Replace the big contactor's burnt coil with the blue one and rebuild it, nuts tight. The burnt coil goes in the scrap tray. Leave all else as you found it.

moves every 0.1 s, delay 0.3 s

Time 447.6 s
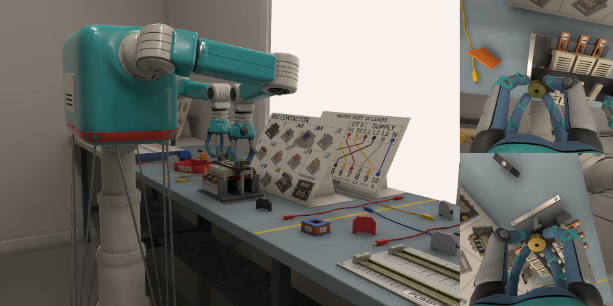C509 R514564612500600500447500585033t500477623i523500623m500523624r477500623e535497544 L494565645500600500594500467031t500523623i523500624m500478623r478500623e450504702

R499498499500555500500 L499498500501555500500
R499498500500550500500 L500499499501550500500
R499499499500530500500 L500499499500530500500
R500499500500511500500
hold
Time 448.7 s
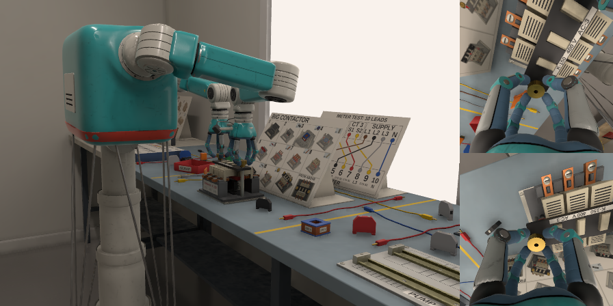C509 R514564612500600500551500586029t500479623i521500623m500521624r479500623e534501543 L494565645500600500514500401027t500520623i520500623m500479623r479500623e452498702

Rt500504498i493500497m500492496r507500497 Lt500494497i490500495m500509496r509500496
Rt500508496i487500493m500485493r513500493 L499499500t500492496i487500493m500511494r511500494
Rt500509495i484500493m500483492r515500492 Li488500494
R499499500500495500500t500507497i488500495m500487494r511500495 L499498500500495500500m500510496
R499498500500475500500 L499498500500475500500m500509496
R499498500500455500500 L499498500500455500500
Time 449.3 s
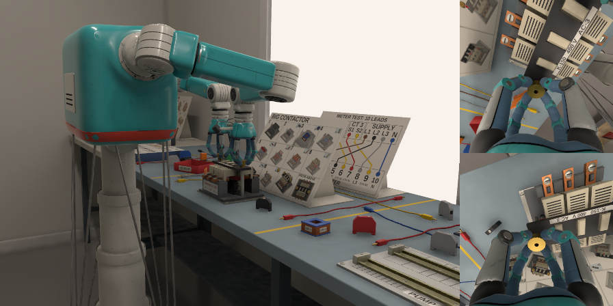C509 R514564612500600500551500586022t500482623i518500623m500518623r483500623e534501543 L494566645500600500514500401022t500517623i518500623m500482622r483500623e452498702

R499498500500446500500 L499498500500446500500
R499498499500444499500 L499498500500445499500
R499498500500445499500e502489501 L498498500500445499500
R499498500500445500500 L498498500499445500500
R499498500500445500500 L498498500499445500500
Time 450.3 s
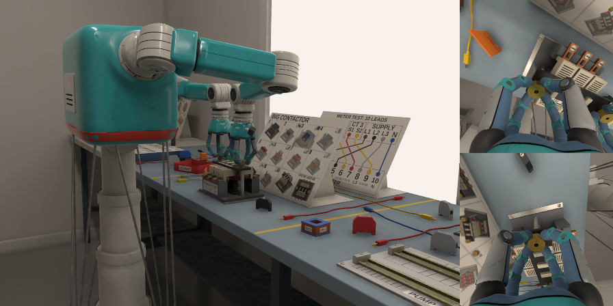C509 R514564612500600500408500539022t500482623i518500623m500517623r483500623e535495545 L494566645500600500596500527021t500517623i517500623m500483622r483500623e449507702

R499498499500444500500t500508496i487500494m500486494r513500494 L498498499499445499500t500490495m500513494
R499498500500444500500t500507497i489500495m500488494r511500495 L498498499500445499500
R498498499500445500500 L499498499500445500500
R498498499500450499500 L499498499499450500500
R499498500500470500500 L499498500499470500500
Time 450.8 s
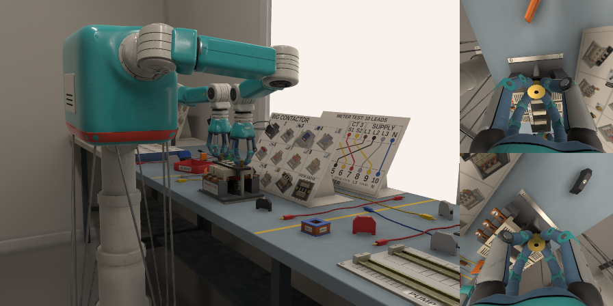C509 R514564612500600500426500432022t500482623i518500623m500518623r483500623e535491546 L494565645501600500516500599021t500517622i517500622m500483622r483500623e447516699

R499498500500490500500 L499498499500490500500t500493496i490501495m500509496r510501495
Lt500493497i490501496r510501496
Li490501495r511501495
Li490501495r511501495
hold
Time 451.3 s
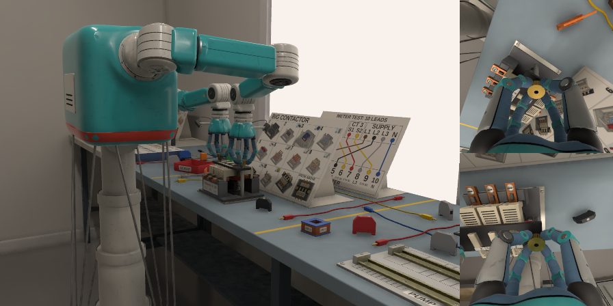C509 R514564612500600500465500406022t500482623i518500623m500517623r483500623e535491546 L494565645500600500469500595021t500517622i517500622m500482622r483500623e446520698

L498498499
Li490501496r511501495
Lt500492496i489501495r512501494
Lt500491496i487501495m500512495r513501494
Lt500490495i486501493m500513494r515501493
Rm501489495 Li486501493r515501493
Rt500503499i495500498m500494498r505500498 Lt500495498i493501497m500506497r507501497
Rt500499500i501500500m500501500r499500500 Lt500501500i501500500m500499500r499500500
Rt500498500i502500500m500502500r498500500 Lt500502500i502500500m500498500r498500500
Rt500497500i503500500m500503500r497500500 Lt500503500i503500500m500497500r497500500
Rt500497500r497500500 L499498499t500503500i503500500m500497500
Rt500498500i502500500 Lm500498500
R499499499m500502500r498500500
Li501500500r499500500
R499499499500515500500t500499500r499500500 L499498500500515500500t500501500i501500500m500499500
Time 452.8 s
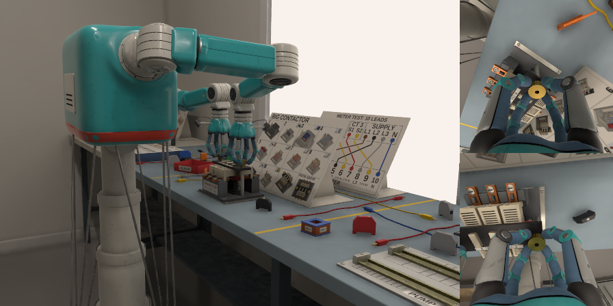C509 R513564612500600500465500406029t500479623i521500623m500521624r479500623e535490546 L494565644500600500470500595028t500521623i520500623m500479623r479500623e446520698

R499499499500539500500e500502499 L499498500500539500500i502500500r498500500
R500499500500554500500 L499499500501554500500
R500498500500558500500 L499499499501558500500t500501500r499500500
R499499499500559500500e500504499 L499499499501559500500
R499499499500559500500 L499498500500559500500
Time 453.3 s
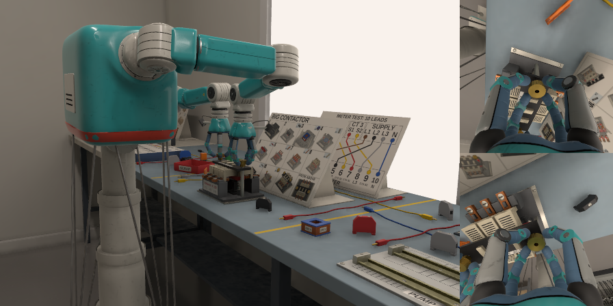C509 R514564612500600500425500434032t500477623i522500623m500522624r478500623e535491546 L494565644500600500518500598031t500522623i522500623m500478623r477500623e447516699

R500498500500559500500 L499498500500558501500
R500498500500559500500 L499499500501559500500
R499499499500559500500 L499499499501559500500
R499499499500559500500e499505500 L499498499501559500500
R499499500500559500500 L499498500500559500500
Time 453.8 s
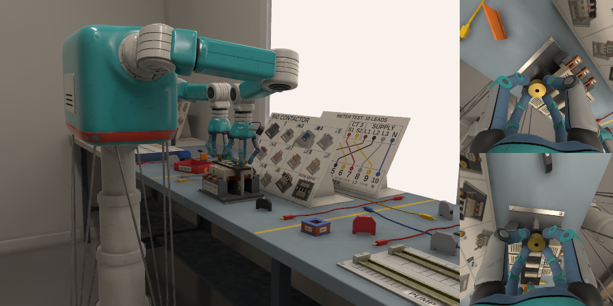C509 R514564612500600500407500537032t500477623i522500623m500522624r478500623e535495545 L494565645500600500596500528032t500523623i523500623m500478623r477500623e449508702

R499499500500559500500 L499499500500559501500
R498499499500559500500 L499499500501559501500
R499498499500558500500 L500498500501559500500
R499499499500543500500e499505500 L500498500500543500500
R500498500500520500500 L499499500500520500500
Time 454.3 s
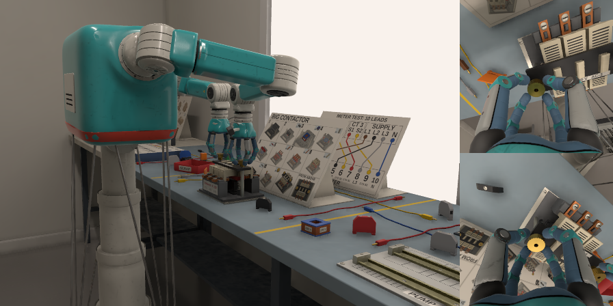C509 R514564612500600500492500600032t500477623i522500623m500522624r478500623e534499544 L494565645500600500568500427032t500523623i523500623m500478623r477500623e451501702

R500498500500505500500
hold
R499499499i499500500m500498499r501500500 Lr501500500
Rt500505500i495500500m500494499r505500500 Lt500496500i496500500m500504500r505500500
Rm500494500
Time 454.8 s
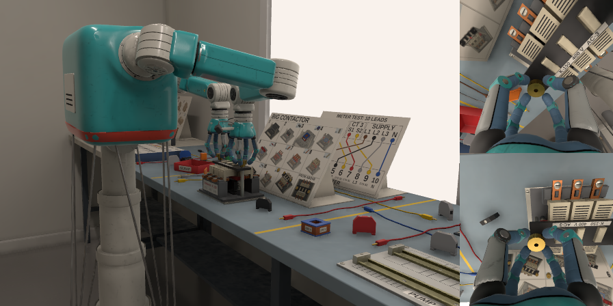C509 R514564612500600500531500595032t500477623i522500623m500522624r478500623e534500543 L494565645500600500534500406032t500523623i523500623m500478623r477500623e452499702

Ri495500500m500495500r505500500 Lt500496500i496500500r505500500
Rt500505500i495500500m500501500r505500500 Lt500496500i495500500m500504500r505500500
Rt500504498i494500497m500493497r507500497 Lt500499500i500500501m500504500r505500500
Rt500510495i484500492m500483492r516500492 Lt500501500i501500500m500504500r501500500
Rt500515491i476500485m500474485r525500485 Lt500495498i492500497m500506498r507500497
Rt500516491i475500484m500473484r526500484 Lt500488495i482500492m500514493r515500492
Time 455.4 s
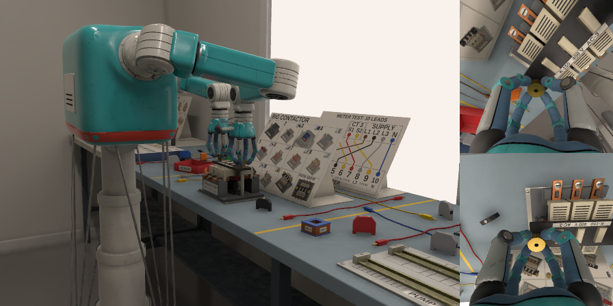C509 R514564612500600500531500595023t500483623i518500624m500519623r482500624e534500543 L494565645500600500535500406024t500519623i520500624m500482623r483500624e452499702

Lt500486493i480500489m500517490r519500489
Rm500475485 Li481500490r518500490
R499498500500485500500i476500485r525500485 L499498499500485500500t500488494
R499498500500461500500 L499498499499461500500
R499498500500446500500 L499498499499445499500
R499498500500441500500 L499498499500441499500
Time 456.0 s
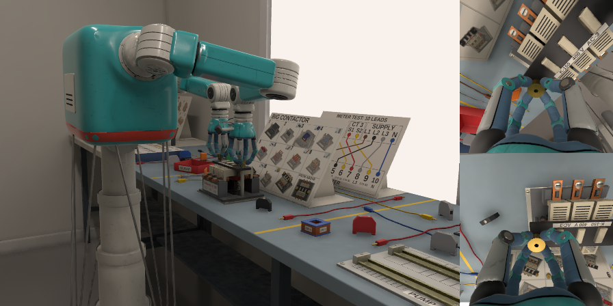C509 R514564612500600500528500596020t500484622i517500623m500517623r483500623e534500543 L494565645500600500537500407021t500518622i518500623m500483622r484500623e452499702

R499498500500440500500 L499498499500441500500
R499498500500441500500e501490502 L500498499499441500500
R499498500500441500500 L499498499500441500500
R499498500500441500500 L499498499500441500500
R499498500501441500500 L500498499500440499500
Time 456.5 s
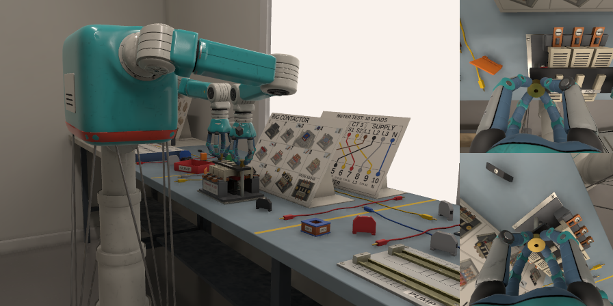C509 R514564612500600500426500567020t500483622i517500623m500517623r483500623e535495545 L494565644500600500600500493021t500518623i518500623m500483622r484500623e450506702

R499498500501441500500 L499498499500440499500t500487494i481500490m500517491r518500490
R499498500500441500500 L499498500499441499500
R499498500500441500500 L499498500499442500500
R498498500500441500500e500493503 L500498500500442500500t500486492i479501488m500519489r521501488
R499498500500441500500 L500499500500441500500t500484491i476501486m500522487r523501486e497512496
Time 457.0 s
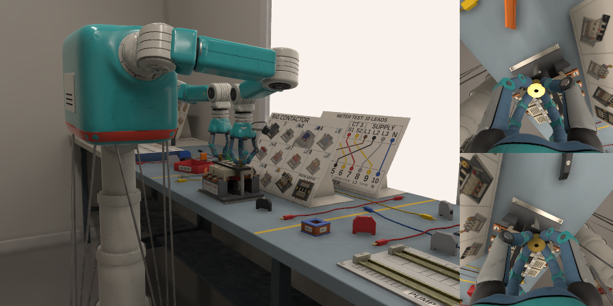C509 R514564612500600500407500463020t500483622i517500623m500517623r483500623e535493545 L495565644500600500550500587021t500518623i518500623m500484622r484500623e448513700

R499498500500456500500 L499499500500456500500t500483490i475501485m500523486r524501485
R499498499501480500500 L499498500500480500500i475501485r524501485
Lt500486493i479501488m500519489r521501488
Lt500489495i482501491m500516492r517501491
R499499500 Li482501491r517501491
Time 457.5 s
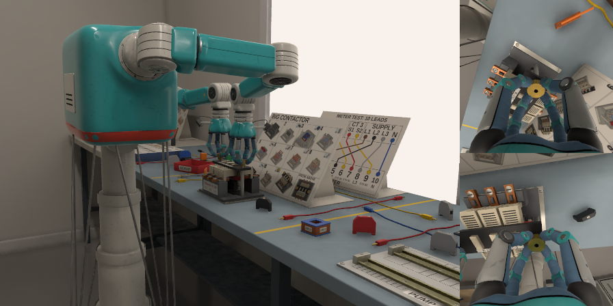C509 R514564612500600500465500406020t500483622i517500623m500517623r483500623e535490546 L495565645500600500469500595020t500517622i518500623m500484622r484500623e447518698

Li482501491r517501491
R499498500 Lt500488494i482501491r517501491
R499496500 L499496499
R499494500 L499494499
R499494500 L499494500
R499494499 L499494500
